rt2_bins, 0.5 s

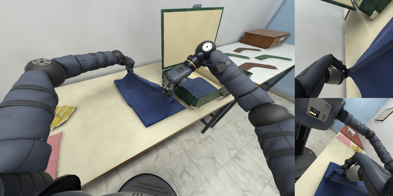R 484 -35 168, -12 17 -98, -56 81 21, 0, tips 12 60 115, 21 43 120, 3 61 127, -13 52 123, -27 53 109. L 792 277 97, 36 35 -86, -85 51 -15, 0, tips 15 -44 123, 22 -57 126, 4 -54 125, -13 -49 122, -28 -51 109. Base. Head 10 45. Camera 130 14 483, 70 12 -71, 17 -99 0

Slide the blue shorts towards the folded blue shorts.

0 152 97 83 105 112 131 255 128 128 128 128 128 128 128 128 128 128 128 128 128 128 128 141 111 104 127 131 123 255 128 128 128 128 128 128 128 128 128 128 128 128 128 128 128 128 128 128 128 128
